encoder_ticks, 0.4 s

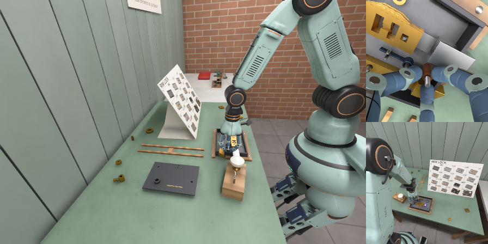R joints -7 18 130 1 23 -84, 351 49 39, 2 2 -100, 0 100 2, 15, tips 0 -15 146, 12 8 146, -14 8 147. Torso joints 274. Base. Camera 411 672 524, 20 -85 -49, -98 -20 -6
1971,2254,3524,2055,2310,1097,15,0,-15,146,12,8,146,-14,8,147,274,0,0,2048

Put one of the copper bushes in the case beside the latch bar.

1971,2211,3514,2054,2363,1098,17,0,-16,146,15,9,147,-13,8,147,274,0,0,2048
